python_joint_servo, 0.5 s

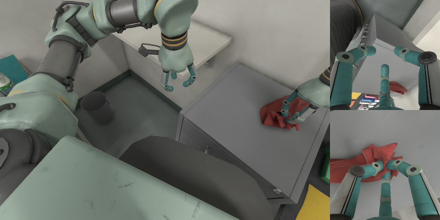R joints 88 44 -84 92 -126 122 72, 501 -259 917, -15 3 -99, -40 91 9, 4, tips 0 -9 147, 10 6 146, -7 6 148. L joints 88 36 -68 125 -136 133 79, 419 133 1001, 14 -5 -99, 76 64 8, 40, tips 0 28 147, 24 -14 147, -24 -14 146. Torso joints 319. Base. Camera 91 29 1342, 51 23 -83, 41 -91 0
right.servo_j([1.531, 0.771, -1.474, 1.605, -2.205, 2.133, 1.258])
right.gripper.move(0.004)
right.move_thumb(0.000, -0.009, 0.147)
right.move_index(0.010, 0.006, 0.146)
right.move_middle(-0.007, 0.006, 0.148)
left.servo_j([1.536, 0.626, -1.180, 2.181, -2.382, 2.318, 1.377])
left.gripper.move(0.040)
left.move_thumb(0.000, 0.028, 0.147)
left.move_index(0.024, -0.014, 0.147)
left.move_middle(-0.024, -0.014, 0.146)
torso.move(0.319)
base.move(0.000, 0.000, 0.000)

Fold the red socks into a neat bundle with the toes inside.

right.servo_j([1.542, 0.520, -1.579, 0.943, -2.179, 2.152, 1.027])
right.gripper.move(0.040)
right.move_thumb(0.000, 0.022, 0.125)
right.move_index(-0.025, -0.014, 0.114)
right.move_middle(0.030, -0.017, 0.111)
left.servo_j([1.536, 0.626, -1.178, 2.183, -2.381, 2.319, 1.378])
left.move_thumb(0.000, 0.029, 0.146)
left.move_index(0.024, -0.014, 0.146)
